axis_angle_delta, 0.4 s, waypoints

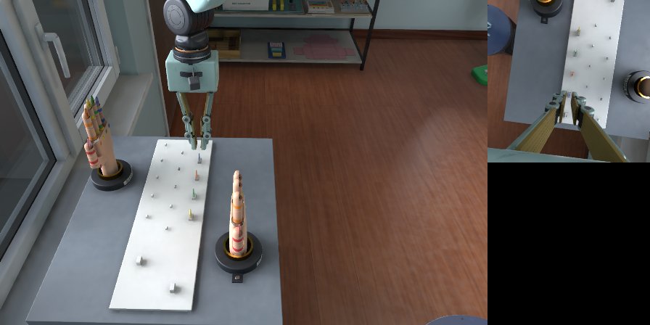R 878 -424 870, 0 11 -99, 100 1 0, 14. Base. Camera 741 404 1544, 1 -74 -67, -100 -2 1

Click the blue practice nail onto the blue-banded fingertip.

position: 0.3 -0.6 -0.8; rotation: -1.00 -0.08 -0.01 6.1
base: 0.0 0.0 0.0
